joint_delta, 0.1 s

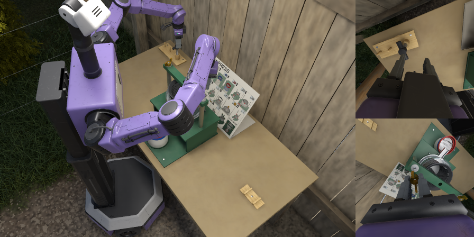R joints 119 16 78 85 -27 -109 29, 482 0 440, 0 0 -100, -95 30 0, 21. L joints 109 77 44 72 81 78 146, 456 603 173, 0 0 -100, -4 -100 0, 50. Torso joints 770. Base. Camera 258 -854 1394, 7 59 -80, 99 -14 -1

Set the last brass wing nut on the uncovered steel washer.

R500500500499500500500479 L471484504445540488579500 B500500500
